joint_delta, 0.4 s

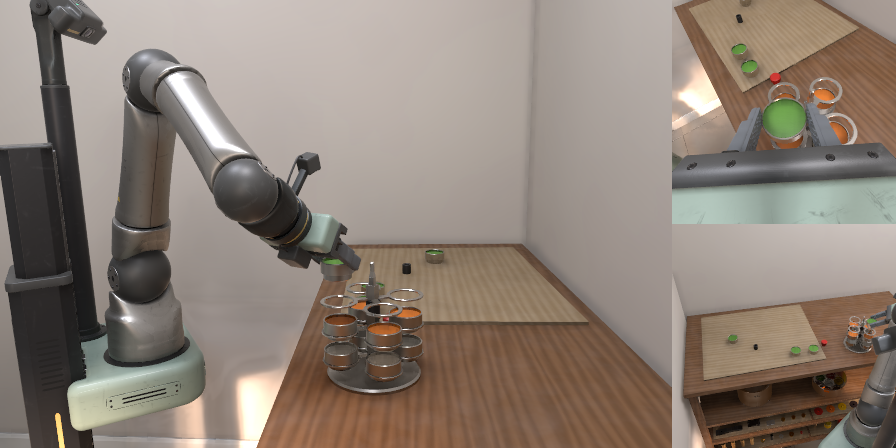R joints 71 16 -11 105 54 87 53, 284 -375 193, 72 38 -57, 47 -88 0, 52. Torso joints 388. Base. Camera -73 -1094 406, 44 88 -19, 89 -45 -3

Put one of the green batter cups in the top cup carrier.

R501509499501502495491491 B500500500
